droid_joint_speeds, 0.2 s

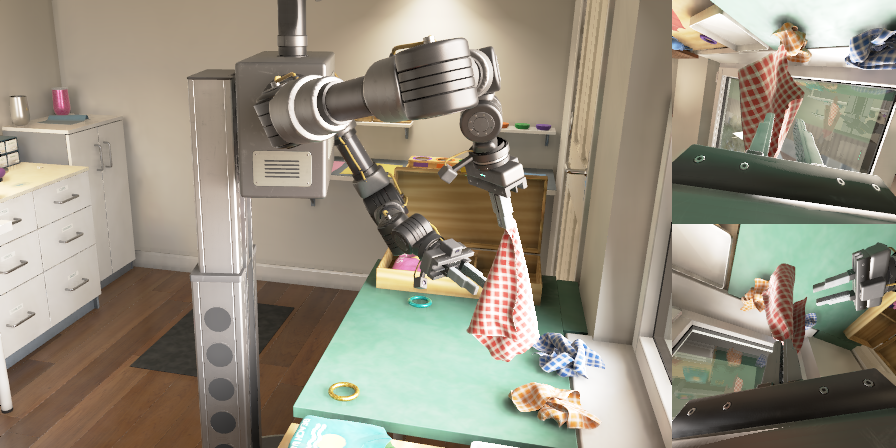R joints 113 53 -103 132 -73 -2 142, 471 -280 370, 31 16 -94, -47 88 -1, 2. L joints 31 7 -85 101 23 -38 27, 449 -181 197, 62 -74 -28, 77 64 0, 28. Torso joints 802. Base. Camera 209 -1473 742, -4 95 -31, 100 4 1

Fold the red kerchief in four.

[0.00, 0.00, 0.00, 0.00, 0.00, 0.00, 0.00, 0.97, 0.00, -0.02, 0.00, -0.02, 0.00, 0.00, 0.00, 0.75, 0.000, 0.000, 0.000, 0.00]
